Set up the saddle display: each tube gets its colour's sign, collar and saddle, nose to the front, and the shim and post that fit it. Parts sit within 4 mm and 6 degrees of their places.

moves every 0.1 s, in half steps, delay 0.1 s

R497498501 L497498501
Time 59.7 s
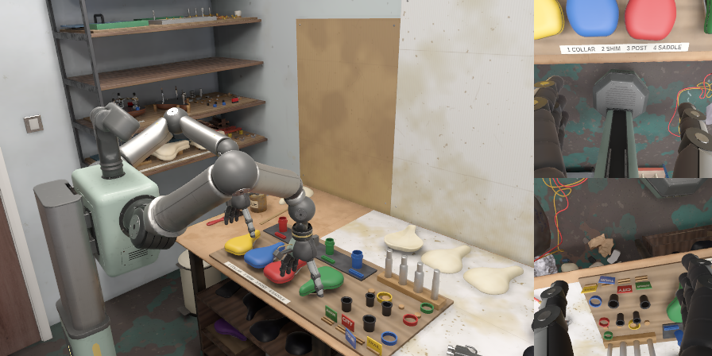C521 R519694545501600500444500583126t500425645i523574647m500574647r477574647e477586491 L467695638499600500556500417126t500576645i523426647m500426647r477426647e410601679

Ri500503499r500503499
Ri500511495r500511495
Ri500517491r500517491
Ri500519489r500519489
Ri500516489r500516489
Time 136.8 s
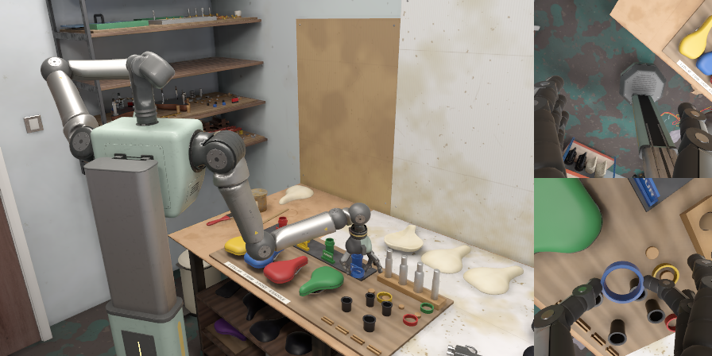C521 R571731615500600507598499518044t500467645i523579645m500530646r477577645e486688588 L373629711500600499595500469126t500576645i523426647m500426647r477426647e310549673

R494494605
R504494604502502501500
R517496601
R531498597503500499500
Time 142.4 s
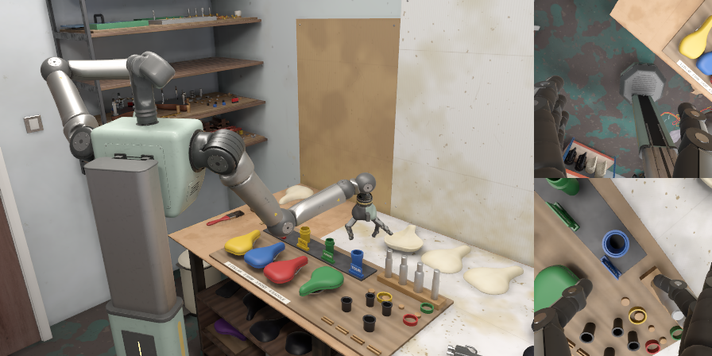C521 R584716647501599514600498507071t500455645i523599632m500544646r477603629e504677607 L373628711500600499595500469126t500576645i523426647m500426647r477426647e310549673

R531486395506512501500
R533494397506512501500
R531498395507512500500
R530500394505512499500
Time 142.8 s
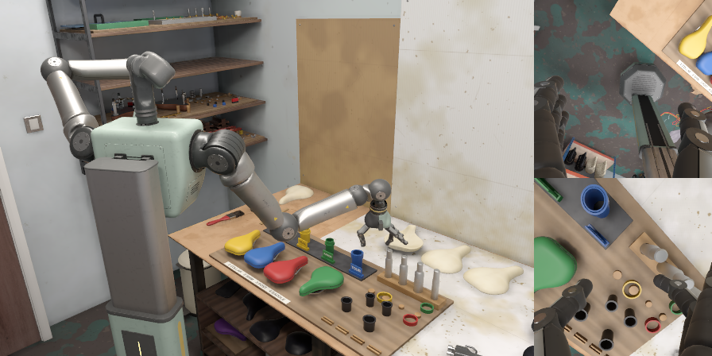C521 R592713624501598519600499498071t500455645i523599632m500544646r477603629e506678600 L373628711500600499595500469126t500576645i523426647m500426647r477426647e310549673

R531498393505512499500
R532498394505512499500
R531504395504512500500
R531510395504512500500
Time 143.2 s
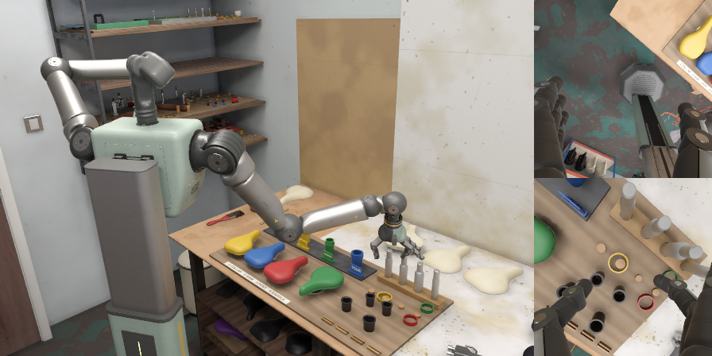C521 R599714601504597524599499488071t500455645i523599632m500544646r477603629e509677595 L373628711500600500595500469126t500576645i523426647m500426647r477426647e310549673

R531524400504514498500
R528540405505514496500
R521562422505512499500
R517580436505512499500
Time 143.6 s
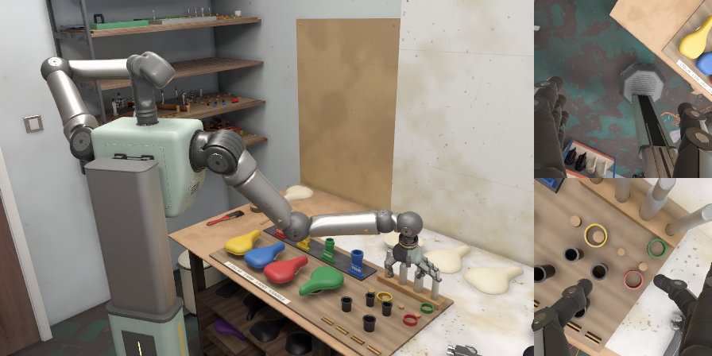C521 R606721580507596529598499479071t500455645i523599632m500544646r477603629e516673590 L374628711500600500595500469126t500576645i523426647m500426647r477426647e310549673

R509586457504512498500
R504580477505512496500
R500568488505514496500
R498548496504512498500
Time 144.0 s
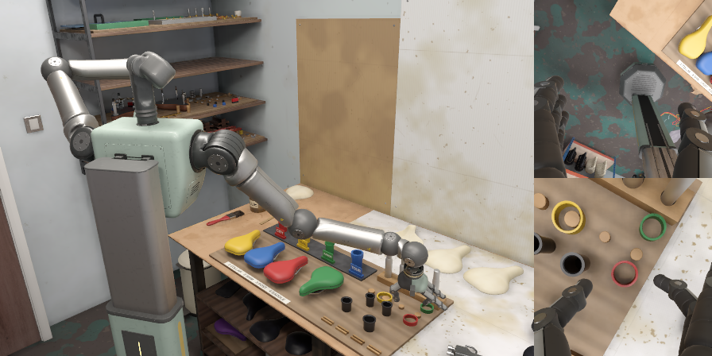C521 R609740572511594533595499470071t500455645i523599632m500544646r477603629e520669587 L374628711500600500595500469126t500576645i523426647m500426647r477426647e310549673

R497524498501508498500
hold
hold
R498498499
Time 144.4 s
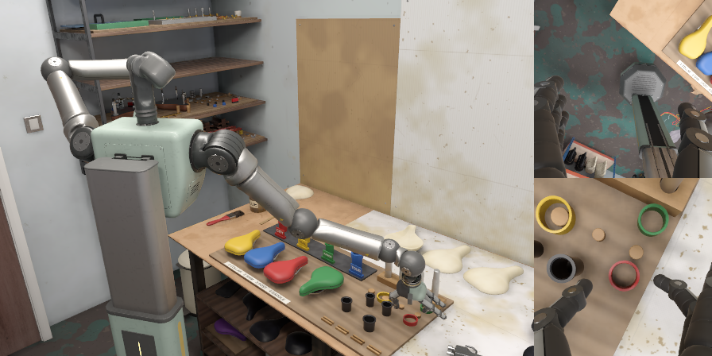C521 R608745572513593533594499465071t500455645i523599632m500544646r477603629e521669587 L373628711500600499595500469126t500576645i523426647m500426647r477426647e310549673

hold
R498500499t500501500i500504497m500498500
R500512500503498499500t500505500m500495500
R502526501
R502536501t500501500m500499500
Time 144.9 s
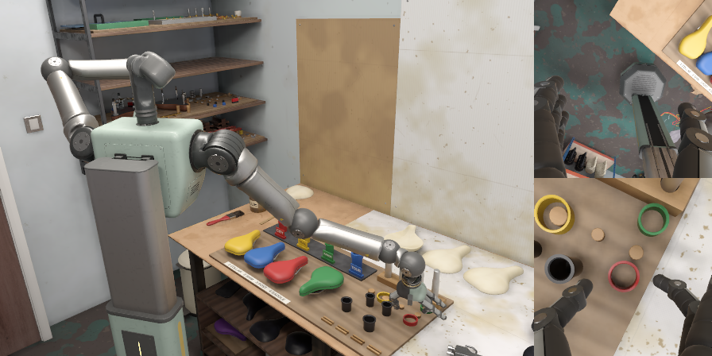C521 R609746572513593534594499466069t500455645i523601631m500542646r477603629e521669587 L373628711500600500595500469126t500576645i523426647m500426647r477426647e310549673

R499540502t500504500i500499500m500494500r500499501
R498530499t500501500i500500499m500499500r500499500
R497518498t500503500i500501500m500496500
R498508499t500501500m500501500r500501499
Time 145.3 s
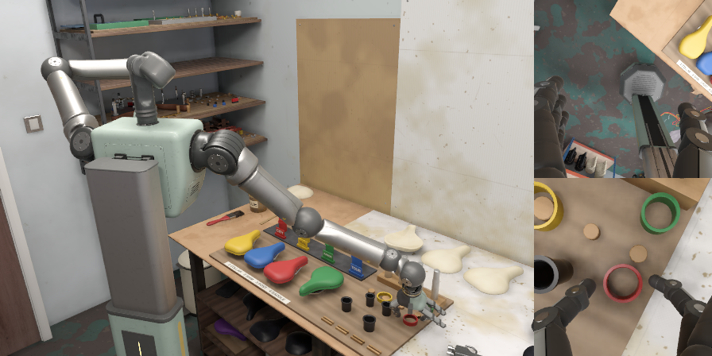C521 R609754573513593534594499466061t500459645i523601630m500537647r477602630e524666583 L374628711500600500595500469126t500576645i523426647m500426647r477426647e310549673

hold
Rm500501500
hold
Rt500501500m500499500
Rt500505500m500495500
hold
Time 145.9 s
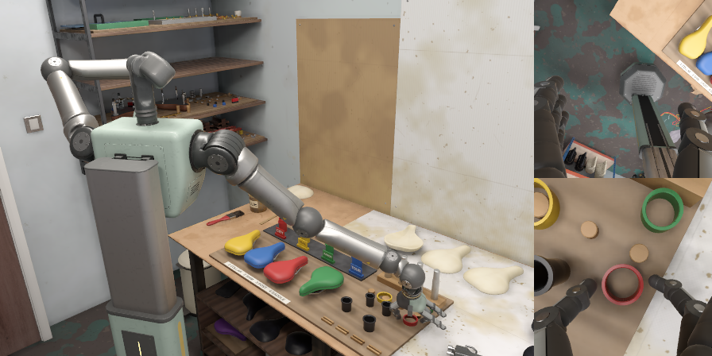C521 R609756573513593534594499466060t500460645i523602629m500538647r477603629e524666583 L374628711500600500595500469126t500576645i523426647m500426647r477426647e310549673

Rt500505500m500495500
Rt500505500m500495500
Rt500505500m500495500
Rt500505500m500495500
